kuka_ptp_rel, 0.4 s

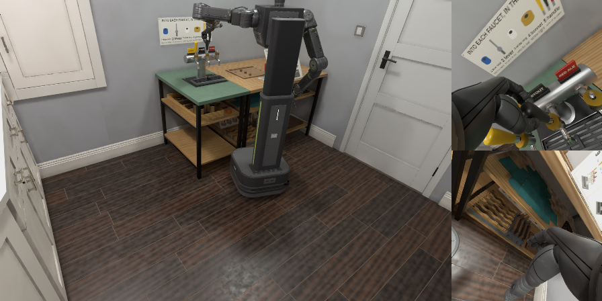R joints -40 13 0 84 0 -12 -1, 164 -299 660, -7 -19 -98, 99 13 -10, 81, tips 13 -10 103, 18 89 104, 3 90 105, -11 90 102, -24 88 86. L joints 98 62 -111 102 52 -65 80, 568 348 1086, 0 0 -100, -89 -46 -1, 25, tips 13 -19 105, 21 -56 106, 5 -57 105, -8 -34 56, -17 -33 50. Torso joints 862. Base. Camera -1662 829 1515, 80 -25 -55, -27 -96 5

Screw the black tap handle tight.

L: PTP_REL {A1 0.10, A2 4.36, A3 0.06, A4 -1.25, A5 7.86, A6 14.08, A7 -25.34}
L: GRIP(7.6)
L: SET_thumb({thumb_x 0.9, thumb_y -15.7, thumb_z -4.5})
L: SET_index({index_x -1.2, index_y 6.2, index_z -3.0})
L: SET_middle({middle_x 0.0, middle_y 4.2, middle_z -2.6})
L: SET_ring({ring_x 0.0, ring_y 0.0, ring_z -3.1})
L: SET_little({little_x -0.2, little_y 0.0, little_z -2.1})
